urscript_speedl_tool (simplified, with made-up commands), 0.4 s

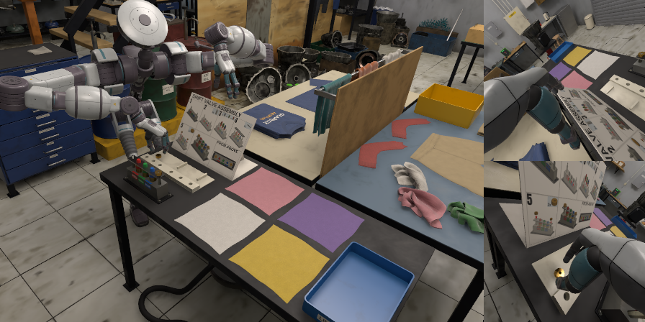R -356 892 1480, 0 100 0, 98 0 -19, 24, tips 22 27 153, 22 89 154, 9 54 93. L -50 598 1546, 0 100 0, -54 0 84, 119, tips 22 14 152, 30 -130 154, 6 -130 154. Base. Camera 941, 3 53 85, 100 -5 0

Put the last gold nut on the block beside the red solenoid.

right: speedl(in_tool([-0.002, -0.003, 0.024, 0.00, 0.00, -0.02]), a=5)
right: rq_move(204)
right: set_thumb([0.000, 0.000, 0.000])
right: set_index([0.000, 0.000, 0.000])
right: set_middle([0.000, 0.000, 0.000])
left: speedl(in_tool([0.000, 0.000, 0.000, 0.00, 0.00, 0.00]), a=5)
left: rq_move(0)
left: set_thumb([0.000, 0.000, 0.000])
left: set_index([0.000, 0.000, 0.000])
left: set_middle([0.000, 0.000, 0.000])
set_base([0.000, 0.000, 0.000])
